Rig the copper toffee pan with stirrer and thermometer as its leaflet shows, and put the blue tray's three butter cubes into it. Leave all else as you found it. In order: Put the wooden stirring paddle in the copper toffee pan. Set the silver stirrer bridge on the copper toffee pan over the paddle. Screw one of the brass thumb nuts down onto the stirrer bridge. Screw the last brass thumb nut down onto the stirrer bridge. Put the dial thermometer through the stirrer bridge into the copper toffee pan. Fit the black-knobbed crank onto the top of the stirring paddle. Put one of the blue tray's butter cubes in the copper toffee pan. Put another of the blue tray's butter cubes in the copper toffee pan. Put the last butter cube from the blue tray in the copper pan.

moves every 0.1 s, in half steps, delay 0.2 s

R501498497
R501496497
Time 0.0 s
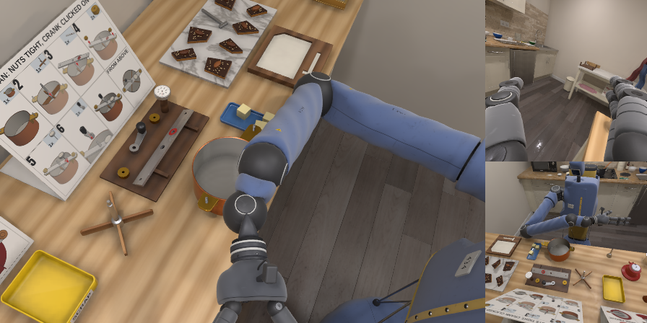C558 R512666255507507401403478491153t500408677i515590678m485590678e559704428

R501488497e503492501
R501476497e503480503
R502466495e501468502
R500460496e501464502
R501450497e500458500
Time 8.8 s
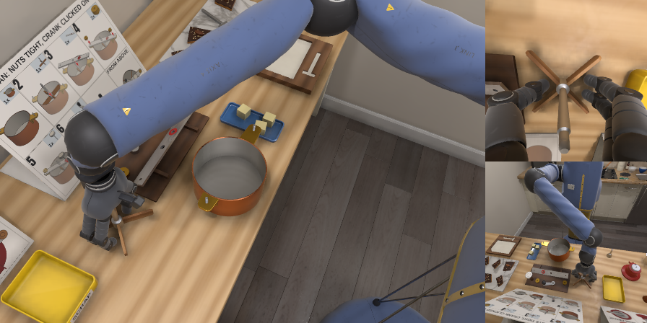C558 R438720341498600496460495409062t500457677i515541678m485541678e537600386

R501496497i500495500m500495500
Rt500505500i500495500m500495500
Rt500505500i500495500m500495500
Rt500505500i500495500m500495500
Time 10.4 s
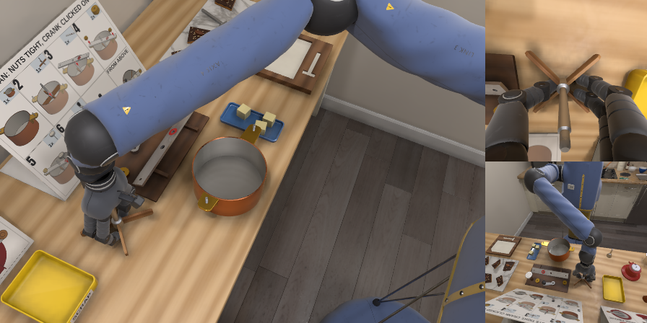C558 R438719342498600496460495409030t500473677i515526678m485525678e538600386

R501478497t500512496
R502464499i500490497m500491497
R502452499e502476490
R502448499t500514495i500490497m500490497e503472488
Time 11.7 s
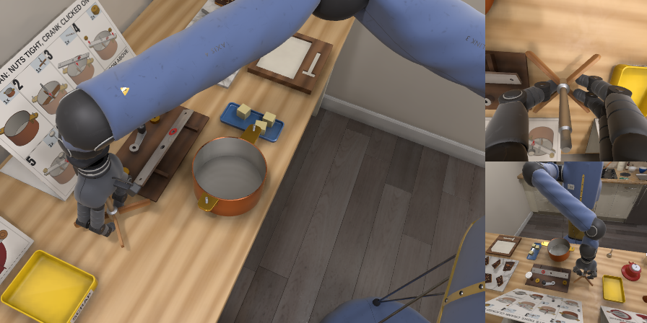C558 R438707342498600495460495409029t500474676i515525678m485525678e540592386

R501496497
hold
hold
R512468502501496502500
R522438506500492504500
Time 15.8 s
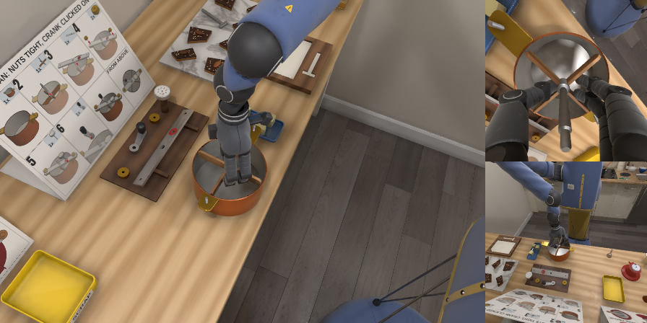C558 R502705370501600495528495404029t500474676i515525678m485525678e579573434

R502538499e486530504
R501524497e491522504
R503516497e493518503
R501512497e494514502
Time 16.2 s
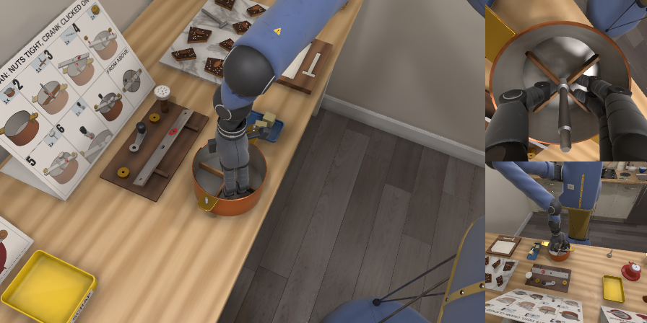C558 R502716370501600495528495404029t500474676i515525678m485525678e576578435

R501506497
R501500497
hold
hold
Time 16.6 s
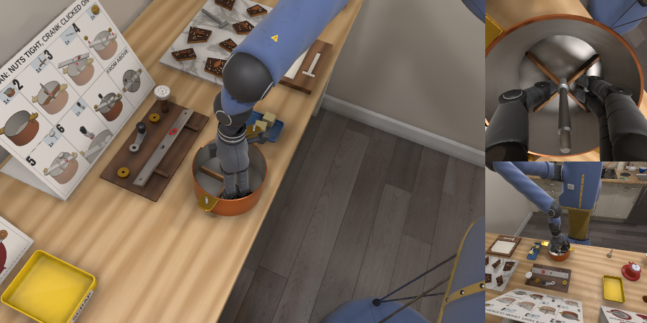C558 R502718370501600495528495404029t500474676i515525678m485525678e575580435

Rt500508498i500494498m500494498
Rt500499500i500499500m500499500
Rt500498500i500501500m500501500
Rt500497500i500503500m500503500
Rt500497500i500504500m500504500
Rt500495500i500505500m500506500
Ri500505500m500505500
R501498497i500503500
Rt500498500i500501500
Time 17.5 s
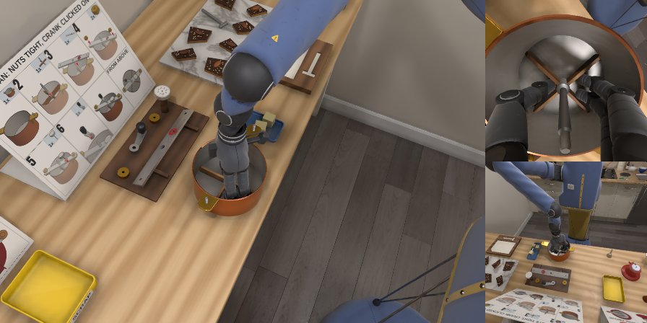C558 R502718370501600495528495404042t500467677i515531678m485531678e575580435

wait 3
R501470497
R501440497
R499420498e522456495
R501414497e522452491
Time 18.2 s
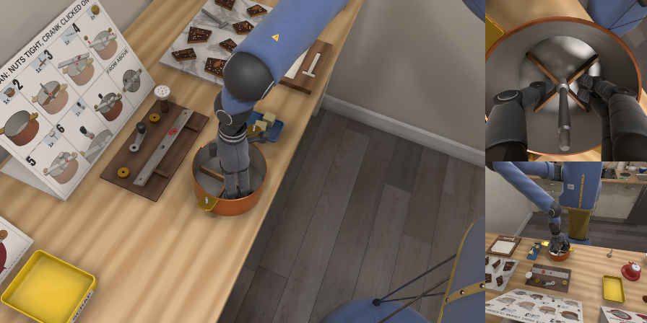C558 R502714370501600495528495404045t500466676i515533678m485533678e578576435

R497410497499498498500e524452490
R487412501499494498500e520454485
R459422515499480498500
R426436531500464500500
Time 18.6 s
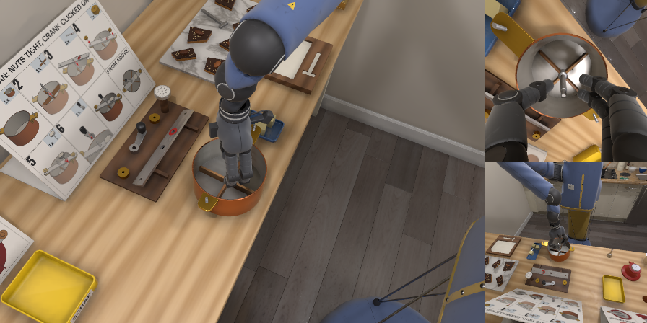C558 R501696370501600495529495404045t500466676i515533678m485533678e583564433

R404468545500452500500e461484449
R396498552500444500500e445500443
R395518555496442495500e428518433
R404530556494444490500e413534417
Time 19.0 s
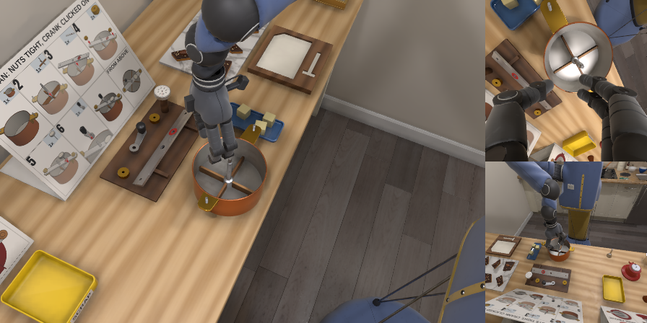C558 R484685378503600494556494417045t500466676i515533678m485533678e576560422

R416540548493452488500e406548410
R426544542492460486500e404570410
R441546531494468490500e412590431
R458550518496478495500e435592460
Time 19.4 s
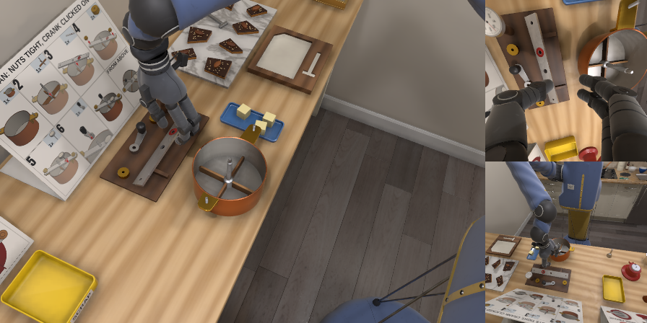C558 R462693391517598490584480449045t500466676i515533678m485533678e557570403

R480540509499488498500e459570480
R494520502
hold
hold
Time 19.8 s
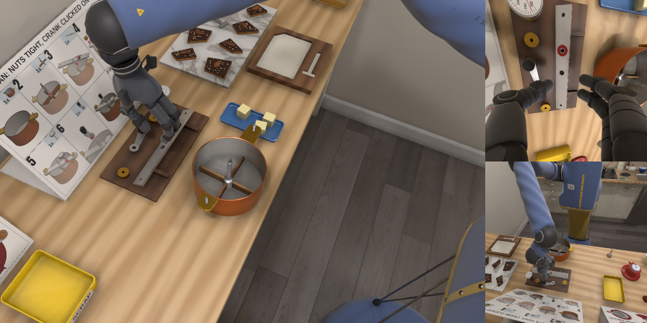C558 R456702395521597490588476459045t500465676i515533678m485533678e548582398

R503498497500500500500
hold
hold
hold
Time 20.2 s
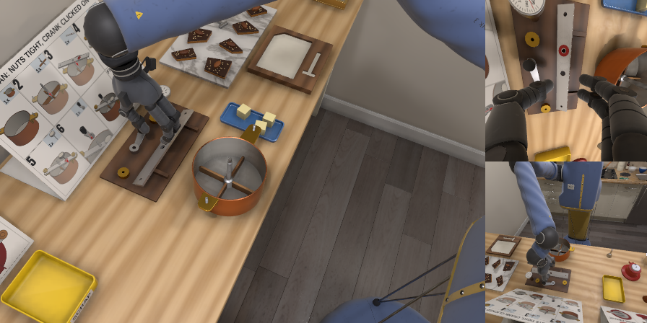C558 R456702394521597490588477459045t500465676i515533678m485533678e548583398

R501496497
R500508500t500508500i500495500m500495500
R496532502500498500500t500510500
R496546502t500505500i500495500m500495500e481556501
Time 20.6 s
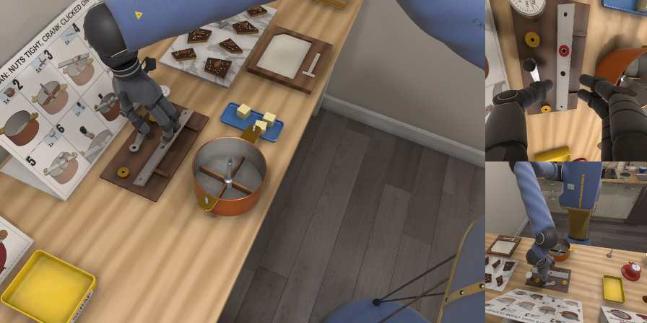C558 R456703395521597490588476460039t500469677i515531678m485531678e548583398

R498542501t500504500i500495500m500495500e483558507
R501530502i500495500m500495500
R501518497i500499500m500499500
R503510497t500508498i500495499m500495499
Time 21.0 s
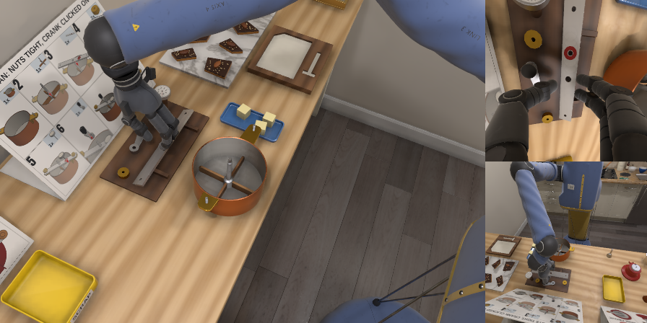C558 R455712396522597490589476460029t500474676i515525678m485525678e546592400

R505506496t500502499i500498499m500498499
R505504496t500507498i500494498m500494498
R505502496t500496501i500500501m500500501
R505502496i500501501m500501501
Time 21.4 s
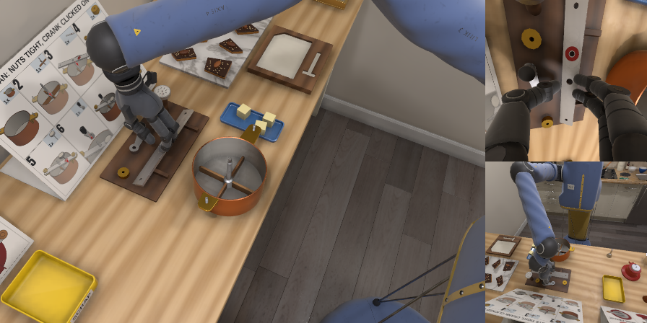C558 R456714395521597490589476460021t500479675i515522677m485522677e546593401

R505502496
Rt500498501
Ri500502500
hold
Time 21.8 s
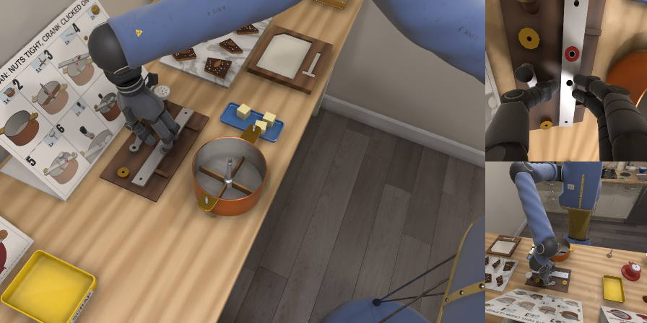C558 R456715395521597490589476460025t500476676i515522678m485522678e546593402

Ri500502501
Ri500501501
Ri500500501
hold
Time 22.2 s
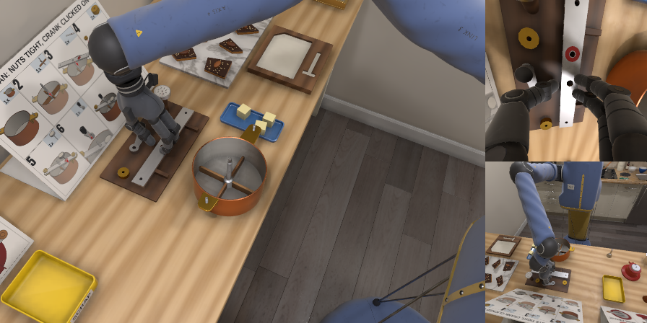C558 R456715395521597490589476460026t500475677i515524678m485523678e546593402

Ri500499500
hold
R505498496
R510498494
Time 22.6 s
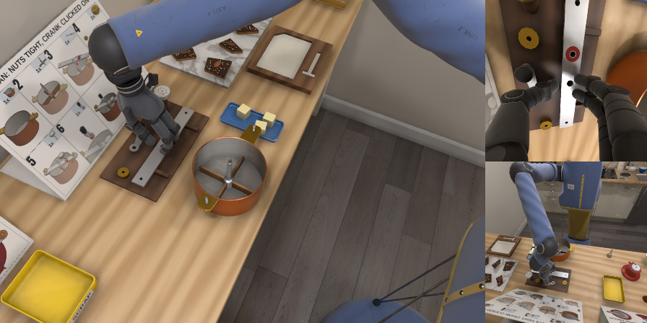C558 R456715395521597490589476460026t500475677i515523678m485523678e546593402

R512498493
R514498492i500501500
R514498492
R512498493
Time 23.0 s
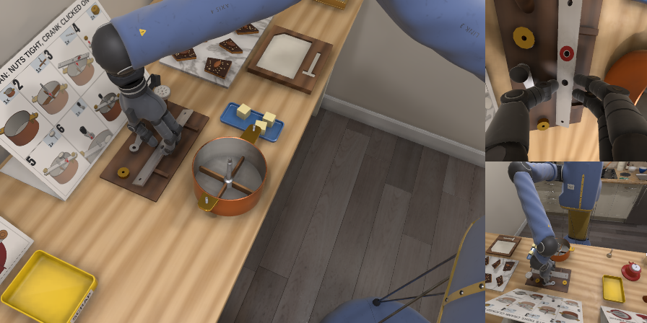C558 R459715394521597490589476460025t500475677i515522678m485523678e548592404

R510496492
hold
R503498497
hold
